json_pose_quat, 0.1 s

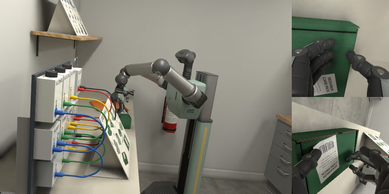R 461 -84 978, -9 77 -63, -10 63 77, 70, tips 0 -44 145, 23 102 129, 0 43 147, -23 101 130. L 568 41 942, 14 0 -99, 99 -3 14, 20, tips 0 20 145, 23 -18 147, 0 -18 147, -23 -18 147. Base. Camera 912 1725 1451, -31 -93 -21, -95 29 13
{"right": {"position": [0.461, -0.084, 0.978], "rotation": [0.018, 0.064, -0.902, -0.427], "gripper": 0.070, "thumb": [0.000, -0.044, 0.145], "index": [0.023, 0.102, 0.129], "middle": [0.000, 0.043, 0.147], "ring": [-0.023, 0.101, 0.130]}, "left": {"position": [0.568, 0.041, 0.942], "rotation": [0.052, 0.717, 0.694, 0.050], "gripper": 0.020, "thumb": [0.000, 0.020, 0.145], "index": [0.023, -0.018, 0.147], "middle": [0.000, -0.018, 0.147], "ring": [-0.023, -0.018, 0.147]}, "base": [0.000, 0.000, 0.000]}

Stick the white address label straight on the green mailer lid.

{"right": {"position": [0.463, -0.077, 0.981], "rotation": [0.016, 0.069, -0.896, -0.438], "gripper": 0.055, "thumb": [0.000, -0.030, 0.145], "ring": [-0.023, 0.103, 0.129]}, "left": {"position": [0.567, 0.039, 0.926], "rotation": [0.050, 0.717, 0.694, 0.053], "gripper": 0.028, "thumb": [0.000, 0.020, 0.146], "index": [0.023, -0.024, 0.149], "middle": [0.000, -0.025, 0.150], "ring": [-0.023, -0.032, 0.151]}}
